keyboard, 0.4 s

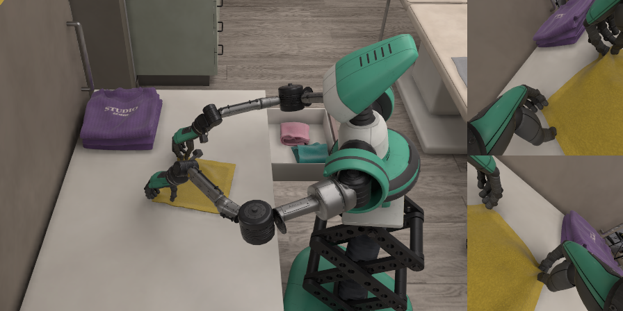R -179 1311 1455, -4 100 1, -100 -4 8, 1, tips 15 36 125, 21 51 125, 9 53 127, -13 47 121, -28 49 110. L -228 1308 1250, -2 100 2, 88 3 -48, 46, tips 15 -16 125, 21 -77 125, 4 -77 125, -13 -77 121, -27 -80 109. Base. Camera 2139, 1 67 74, 100 -1 0

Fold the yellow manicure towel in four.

R> x1 L> d2 f4 w3
